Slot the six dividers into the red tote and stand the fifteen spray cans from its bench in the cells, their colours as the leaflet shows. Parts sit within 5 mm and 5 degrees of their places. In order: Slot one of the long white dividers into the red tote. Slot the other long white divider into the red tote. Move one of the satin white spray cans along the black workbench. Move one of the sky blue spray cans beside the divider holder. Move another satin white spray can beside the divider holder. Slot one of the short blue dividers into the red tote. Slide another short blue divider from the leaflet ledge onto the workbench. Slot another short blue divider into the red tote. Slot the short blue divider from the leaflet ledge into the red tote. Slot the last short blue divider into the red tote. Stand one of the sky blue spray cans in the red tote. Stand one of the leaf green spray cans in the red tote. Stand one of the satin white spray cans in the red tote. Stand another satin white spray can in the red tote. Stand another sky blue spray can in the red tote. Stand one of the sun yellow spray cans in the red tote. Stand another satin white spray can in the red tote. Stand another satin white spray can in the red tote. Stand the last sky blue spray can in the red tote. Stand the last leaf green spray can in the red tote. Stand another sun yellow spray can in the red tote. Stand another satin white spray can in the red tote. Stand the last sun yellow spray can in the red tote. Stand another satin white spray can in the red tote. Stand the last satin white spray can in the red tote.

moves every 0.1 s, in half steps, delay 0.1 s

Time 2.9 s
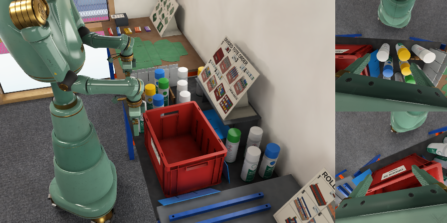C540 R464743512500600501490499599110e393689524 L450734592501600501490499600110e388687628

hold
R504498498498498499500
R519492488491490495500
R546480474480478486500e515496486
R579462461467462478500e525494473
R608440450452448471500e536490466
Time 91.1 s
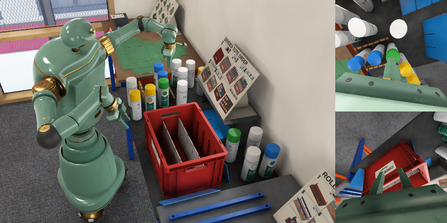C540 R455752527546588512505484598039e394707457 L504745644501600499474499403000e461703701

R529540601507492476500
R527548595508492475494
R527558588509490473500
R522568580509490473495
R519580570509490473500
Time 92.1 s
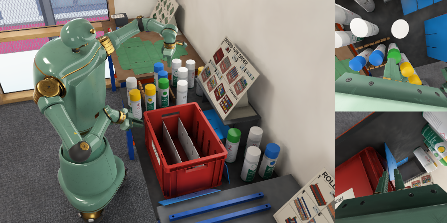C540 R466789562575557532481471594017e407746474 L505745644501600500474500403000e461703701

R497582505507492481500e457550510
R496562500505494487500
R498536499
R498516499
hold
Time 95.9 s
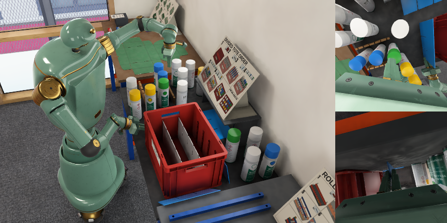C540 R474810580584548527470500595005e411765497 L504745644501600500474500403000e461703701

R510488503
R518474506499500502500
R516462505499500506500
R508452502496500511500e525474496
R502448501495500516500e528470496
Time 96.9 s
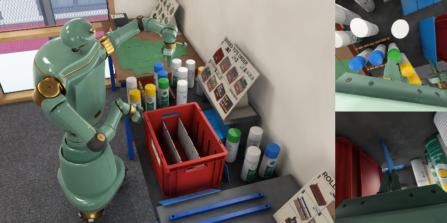C540 R478792581574563523470500595005e420754497 L504745644501600500474500403000e461703701

R506488501490500533500
R505494503489500535500
R506496501489500535500
R503494502489500535500
R503492502490502536500
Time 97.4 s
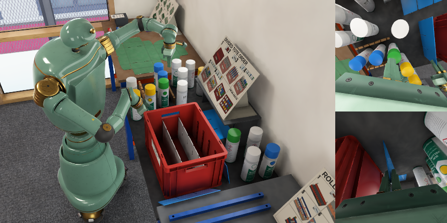C540 R480789581549586515470500595005e431742504 L504745644501600500474500403000e461703701

R503494502490502536500
R503492502489500535500
R503492502489500535500
R503490502489500535500
R502490501490500533500
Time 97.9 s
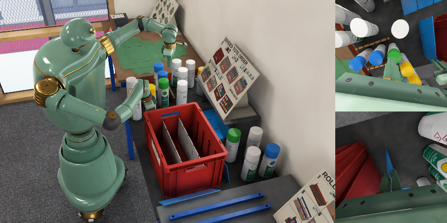C540 R481787581518598505470500596005e437733516 L504745644501600500474500403000e461703701

R502492501492500525500
R500494500494500518500
R500496500497500510500
hold
hold
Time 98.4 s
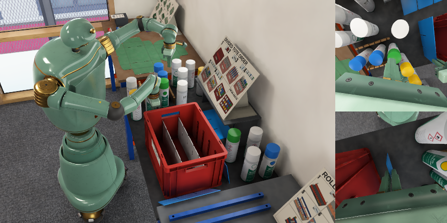C540 R481786582499600500470500595005e439730523 L505745644501600500474500403000e461703701

hold
R498500499500500500494
hold
hold
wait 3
R500474500500502500500
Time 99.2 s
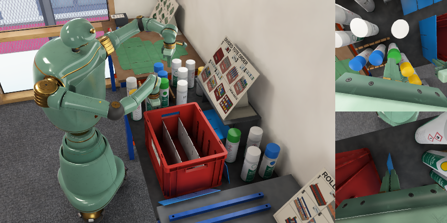C540 R481786582499600500470500595002e439730522 L504745644501600500474500403000e461703701

R501444498
R501418498498502499500
R498404499498504499500
R499396502500506500500
R499394502
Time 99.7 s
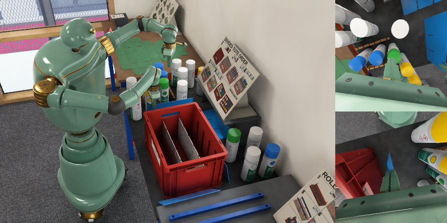C540 R482768581500600499473501596002e442715521 L505745644501600500474500403000e461703701

R499394502500504500500
R498394499500506500500
R499394497500506500500
R502398492500504500500e491432511
R508408470500506500500e489444496
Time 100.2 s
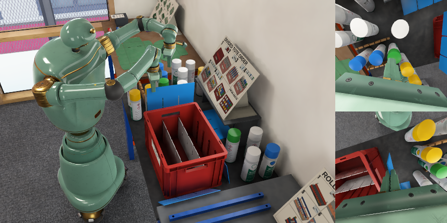C540 R482742581500600499477501597002e441698522 L505745644501600500474500403000e461703701

R512422444500508500500
R517446420500506500500
R523468407500506500500
R524484400499506502500
R524494400497506501500
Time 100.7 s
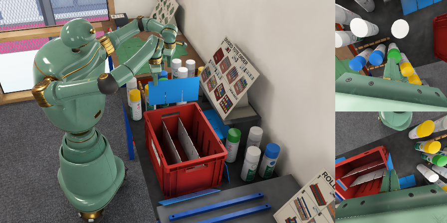C540 R487724562499600500483500599002e437687511 L504745644501600500474500403000e461703701

R524498400498506499500
R524498400500506500500e488512453
R523496402500506500500e492514463
R521498410498506499500
R515498432498504499500
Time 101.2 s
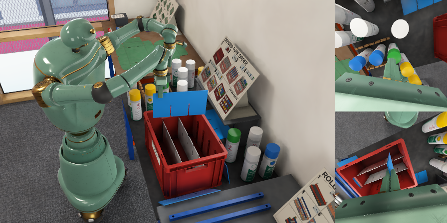C540 R493723535499600500489500599002e433690500 L505745644501600500474500403000e461703701

R508498458
R504500481
R501502494
hold
R499500502500502500500
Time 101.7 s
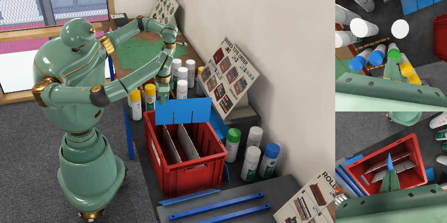C540 R495724527499600499490501599002e433691498 L505745644501600500474500403000e461703701

hold
hold
R491502499501500498500
R483508497
R483516497501500498500
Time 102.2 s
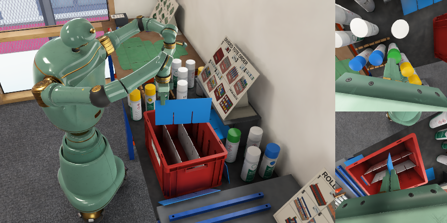C540 R494724527499600499491501600002e432691495 L505745644501600500474500403000e461703701

R488520497
R494522499500498500500
R498524496500494500500
R500522493500490500500
R501518487500486500500
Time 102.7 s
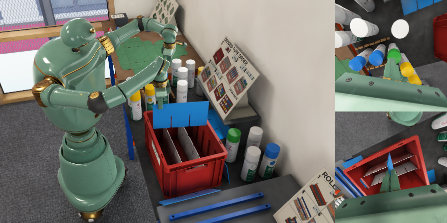C540 R492730526500600499489501599002e431695492 L505745644501600500474500403000e461703701

R501516487500484500500
R501514487499486497500
R501514487498486499500
R502514489500486500500
R501514494500490500500
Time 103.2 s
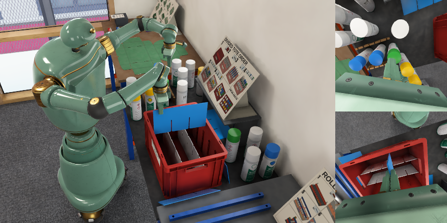C540 R493735522500600499474501597002e431701490 L504745644501600500474500403000e461703701

R500514496
R499514497500498500500
R498518499
R497520501e500524496
R500520500
